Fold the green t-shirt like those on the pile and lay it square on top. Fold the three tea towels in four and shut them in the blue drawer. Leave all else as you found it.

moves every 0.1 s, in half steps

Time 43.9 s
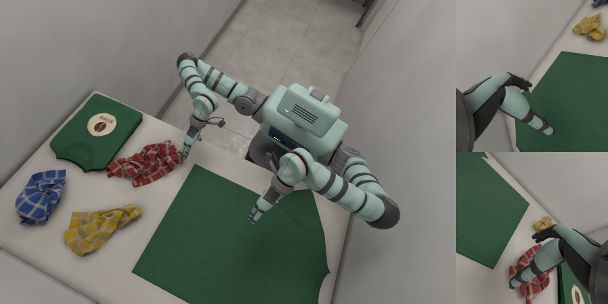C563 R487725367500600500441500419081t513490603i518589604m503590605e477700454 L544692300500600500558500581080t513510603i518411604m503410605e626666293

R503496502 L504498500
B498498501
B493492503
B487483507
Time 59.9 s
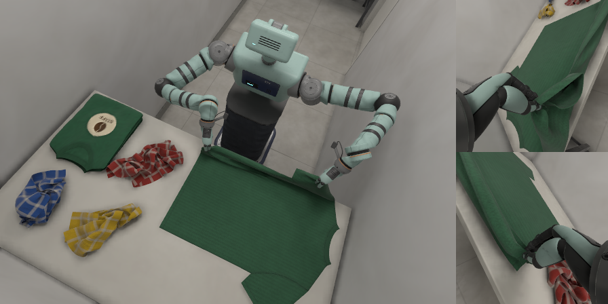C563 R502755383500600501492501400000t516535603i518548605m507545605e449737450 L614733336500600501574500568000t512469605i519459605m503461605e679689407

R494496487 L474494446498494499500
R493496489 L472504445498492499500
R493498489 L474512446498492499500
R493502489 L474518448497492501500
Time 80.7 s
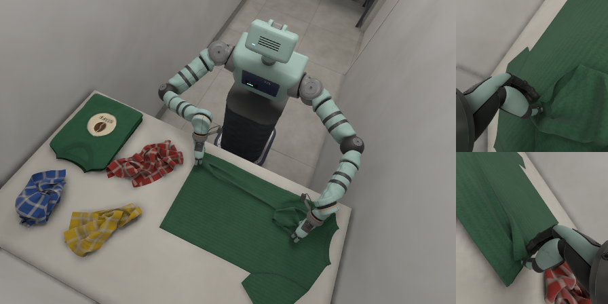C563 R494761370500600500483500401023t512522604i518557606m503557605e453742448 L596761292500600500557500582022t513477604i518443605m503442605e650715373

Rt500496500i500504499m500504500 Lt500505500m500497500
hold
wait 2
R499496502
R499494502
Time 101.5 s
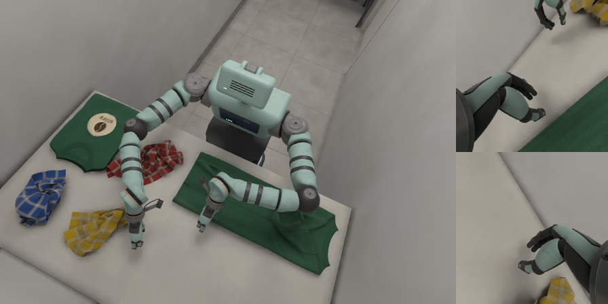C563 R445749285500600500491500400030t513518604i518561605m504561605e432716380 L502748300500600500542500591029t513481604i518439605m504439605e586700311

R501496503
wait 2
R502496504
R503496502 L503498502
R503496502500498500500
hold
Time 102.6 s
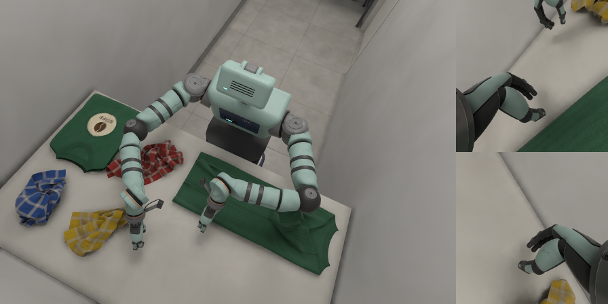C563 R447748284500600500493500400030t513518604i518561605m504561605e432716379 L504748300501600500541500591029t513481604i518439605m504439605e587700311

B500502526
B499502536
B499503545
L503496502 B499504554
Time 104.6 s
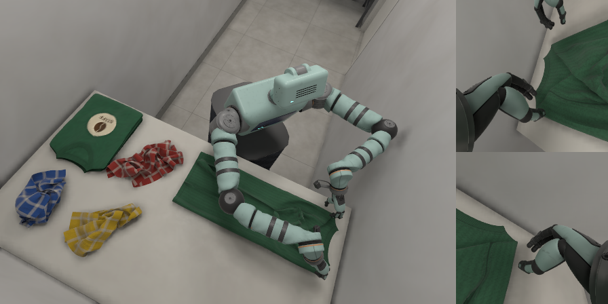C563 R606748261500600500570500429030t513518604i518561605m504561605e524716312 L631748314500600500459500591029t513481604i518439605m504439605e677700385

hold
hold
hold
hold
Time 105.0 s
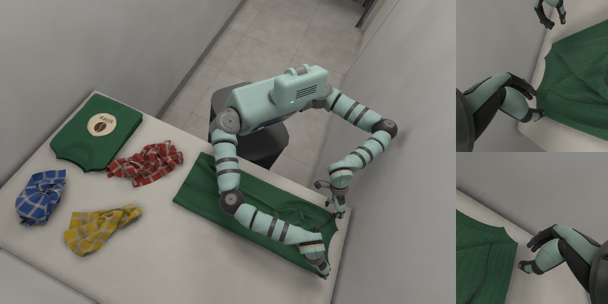C563 R606748260500600500571500429030t513518604i518561605m504561605e525716312 L631748314500600500458500591029t513481604i518439605m504439605e678700385

hold
hold
hold
hold
Le493470500
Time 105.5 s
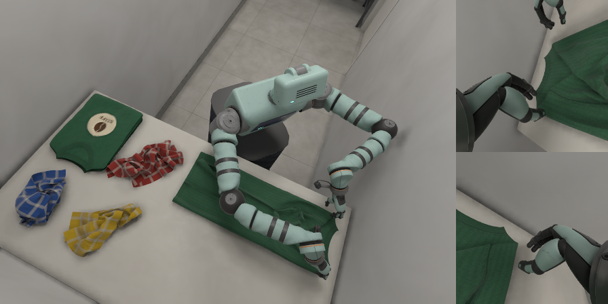C563 R606748260500600500571500429030t513518604i518561605m504561605e525716312 L631749314500600500458500591029t513481604i518439605m504439605e678700385

Le485440503
Le476430502
Le474434501
Le469442501
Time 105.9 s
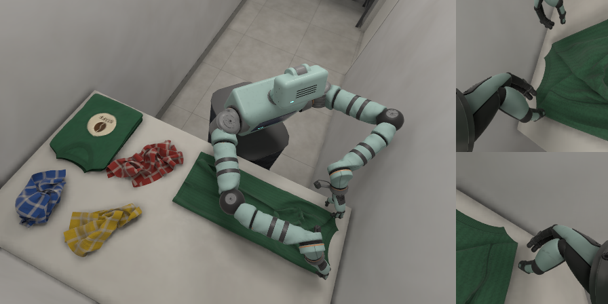C563 R606748260500600500571500429030t513518604i518561605m504561605e525716312 L631748314500600500458500591029t513481604i518439605m504439605e673685387

Le465442501
Le471462497
hold
hold
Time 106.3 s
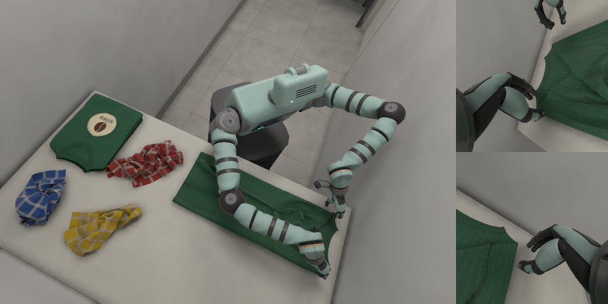C563 R606748260500600500571500429030t513518604i518561605m504561605e525716312 L631748314500600500458500591029t513481604i518439605m504439605e668676387

hold
R509500501500496500500 L508502498500498500500
R519506499500494500500 L516506496500496500500
R529514498500490500500 L523514492500494500500
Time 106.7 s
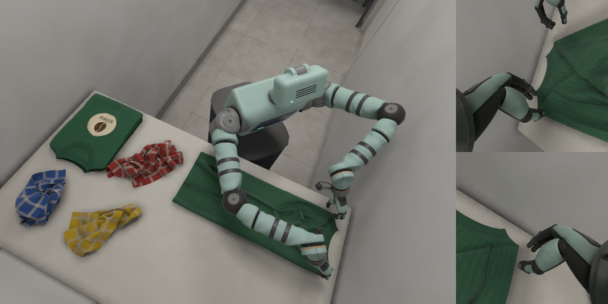C563 R609750260500600500573500432030t513518604i518561605m504561605e527717312 L633750313500600500456500590029t513481604i518439605m504439605e669677387

R533520496500488500500 L527520490500492500500
R531524495500488500500 L527524490500490500500
R528528495498488499500 L524528491498490499500
R521532496498490499500 L520530493497494501500
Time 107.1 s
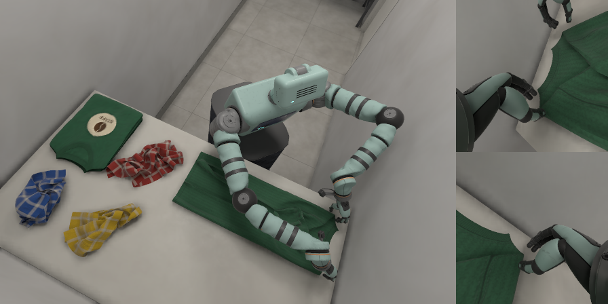C563 R616756258500600500579500439030t513518604i518561605m504561605e536719314 L639756310500600500450500587029t513481604i518439605m504439605e670681385

R515532497498494499500 L516532496499496502500
R510524499 L511526497500498500500
R504516500 L505516499
R501506503500500500500 L501506503
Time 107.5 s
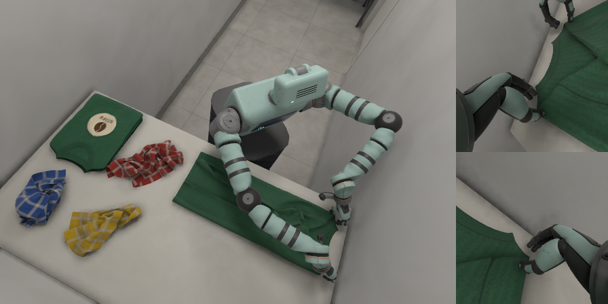C563 R618762257500600500580500440030t513518604i518561605m504561605e541722316 L641762309500600500449500586029t513481604i518439605m504439605e671685384

hold
L499498502
hold
L499498502
R496504502 L499504502
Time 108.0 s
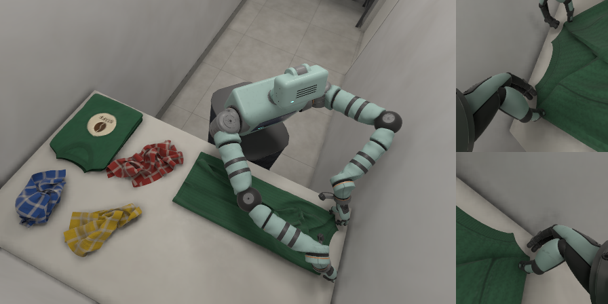C563 R618762257500600500580500440030t513518604i518561605m504561605e541722316 L641762309500600500449500586029t513481604i518439605m504439605e671685384

R496510502 L500510504
R495512504 L500514504
R495512504 L499514502
L499506502
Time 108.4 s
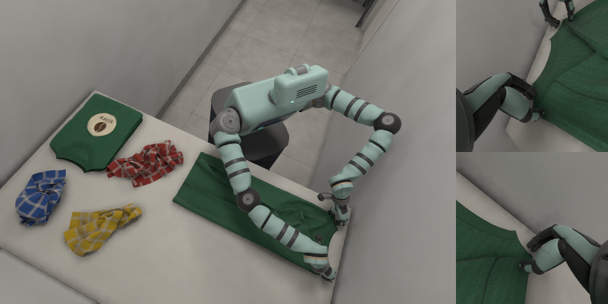C563 R617765257500600500580500440030t513518604i518561605m504561605e541724316 L641765309500600500449500586030t512482604i518439605m504439605e671687383

R498502503
hold
hold
Lt500502500
Ri500498500m500499500 Lt500501500i500501500
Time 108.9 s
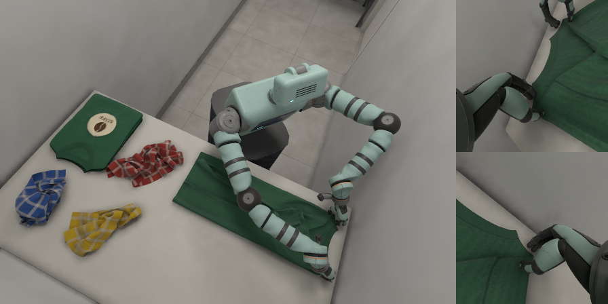C563 R617765257500600500580500440030t512518604i518561605m504561605e541724316 L641765310499600500449500586029t512481604i518439605m504439605e671687383

Rt500504500i500494500m500495500 Lt500497500i500504500m500504500
hold
Ri500494500m500495500 Li500505500m500504500
Rt500504500i500494500m500495500 Lt500497500i500505500m500504500
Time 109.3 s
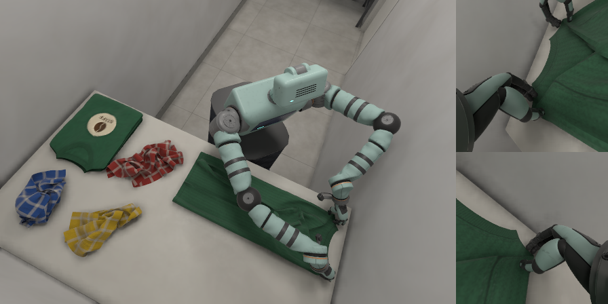C563 R617765257500600500580500440022t512521604i518554606m504556605e542724316 L641765310499600500449499586023t512480604i518444605m504443605e671687383

Rt500504500i500494500m500495500 Lt500497500m500504500
Rt500505500i500494500m500495500 Lt500496500i500505500m500504500
Rt500505500i500494500m500495500 Li500505500m500504500
Rt501505500i500494500m500495500 Lt500496500i500505500m500504500
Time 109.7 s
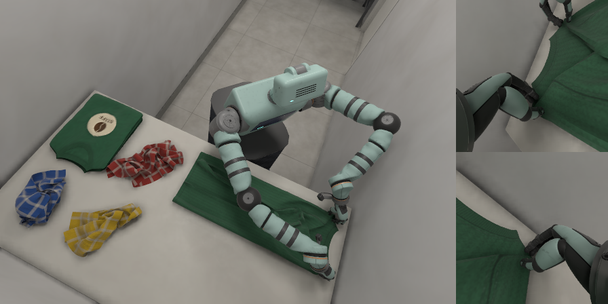C563 R617765257500600500580500440013t512523605i518547606m504550606e542724316 L641765310499600500449499586016t512478604i518450605m504448605e671687383

Rt501506500i500493500m500494500 Lt500496500i500505500m500504500
Rt501507500i500493499m500494500 Lt500495500i500505500m500505500
Rt501507499i500493498m500494499 Li500505500m500505500
Rt500503499m500493499 Lt501495500i500506500m500505500
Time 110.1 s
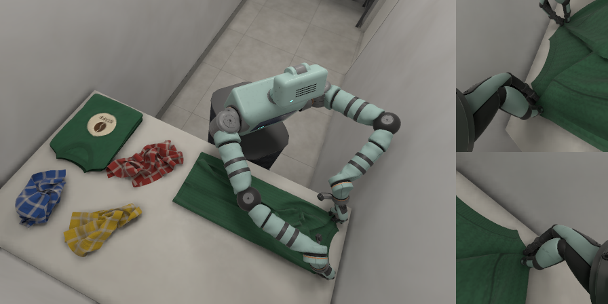C563 R617765257500600500580500440003t512526605i518541605m504544606e542724316 L641765310499600500449500586007t512474604i518455606m504454605e671687383

Rm500494499 Lt501495500i500506499m500505500
Rt501505499 Lt501495500i500505499m500505500
Rt502520494i498489495m500495497 Lt500494500i500504499m500505500
Rt504533485i496481489m501491494 Lt500499500m500505500
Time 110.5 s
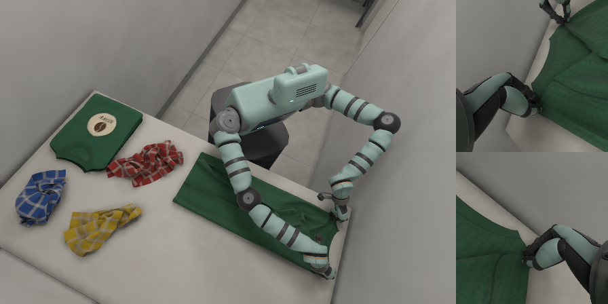C563 R618765257500600500580500440000t512527605i518539604m503541605e542724316 L641765310499600500449500586001t512472605i518459605m504459606e671687383

Rt506540478i496476484m501488492 Lt501487496i499508497m500503498
Lt503472488i497518491m500508495
Lt505461478i495525484m501511492
Lt506461478i495526484
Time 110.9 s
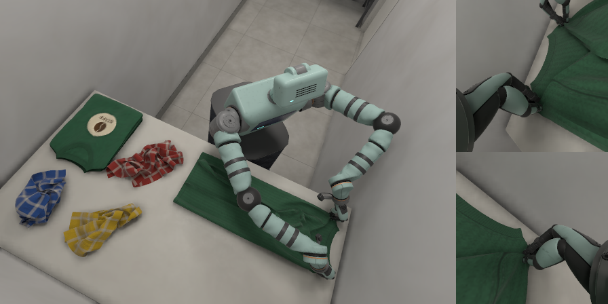C563 R617765257500600500580500440000t511530604i518539605m504540605e542724316 L641765310500600500449500586000t512471605i518459605m502461604e671687383

hold
Lm502511493
hold
hold
Lt506461477
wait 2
R494484503 L495486504
R490464506 L491466508
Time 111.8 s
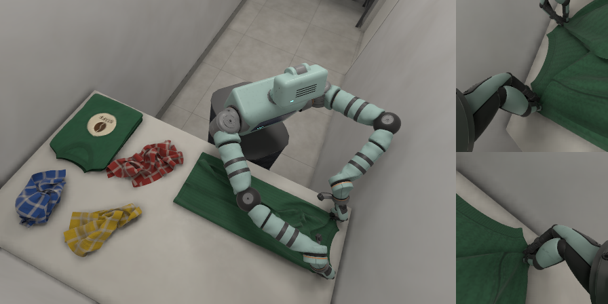C563 R617764257500600500580500440000t511530604i518539605m504540605e541723316 L641764310500600500449500586000t513470605i518459605m503461605e671687384

R485444510e495490497 L481444512e490464510
R478432515e477472491 L475428516
R475432520e470462487 L472426521
R474436517500498500500 L470432520500498500500
